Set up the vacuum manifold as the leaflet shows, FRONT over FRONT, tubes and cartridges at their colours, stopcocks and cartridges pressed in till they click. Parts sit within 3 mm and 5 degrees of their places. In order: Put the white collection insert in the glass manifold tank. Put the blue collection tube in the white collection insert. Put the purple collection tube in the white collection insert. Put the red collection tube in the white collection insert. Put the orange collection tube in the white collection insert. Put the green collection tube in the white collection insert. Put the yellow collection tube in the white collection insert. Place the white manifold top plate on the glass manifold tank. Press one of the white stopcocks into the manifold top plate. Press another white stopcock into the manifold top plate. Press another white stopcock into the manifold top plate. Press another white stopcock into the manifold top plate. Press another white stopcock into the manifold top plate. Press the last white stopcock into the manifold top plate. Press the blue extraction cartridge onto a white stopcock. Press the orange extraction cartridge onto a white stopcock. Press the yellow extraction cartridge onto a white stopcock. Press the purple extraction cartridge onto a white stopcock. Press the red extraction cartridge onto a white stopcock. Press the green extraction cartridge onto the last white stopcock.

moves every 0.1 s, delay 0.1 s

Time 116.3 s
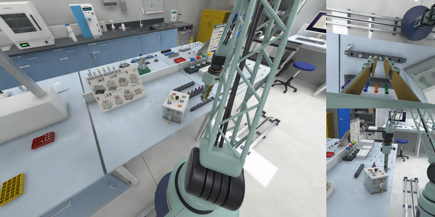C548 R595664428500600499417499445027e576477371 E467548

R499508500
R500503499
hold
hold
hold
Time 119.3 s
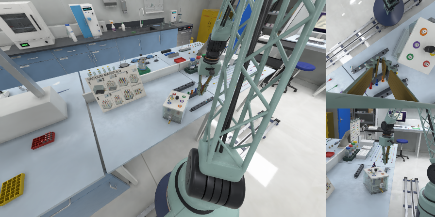C548 R575635415501600499404501527010e559457345 E467548

R470490480498537502500
R470490480498537502500
R470490480499537502500
R470490480499537503500
R470490480499537503500
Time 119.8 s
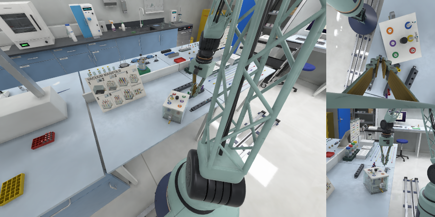C548 R560629405499600499441500581010e552452334 E467548

R471490481499537503500
R470490480499537503500
R470490480499537503500
R470491480499537503500
R472492482499535503500
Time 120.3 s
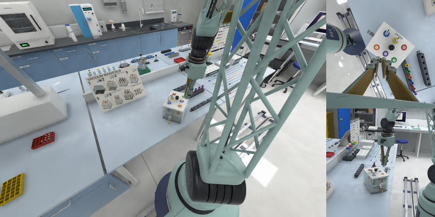C548 R545624395496600501504499600010e545447321 E467548

R475494484499531503500
R482504488499522502500
R488514492499514502500
R495520497499507502500
R498517499
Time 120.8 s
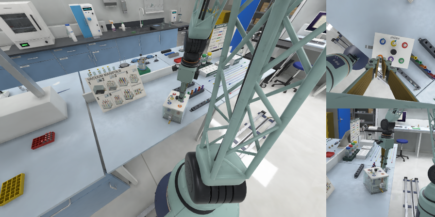C548 R536628389495600502539500592010e542447320 E467548

R500510500
R500503500501500500500
hold
R500499500
hold
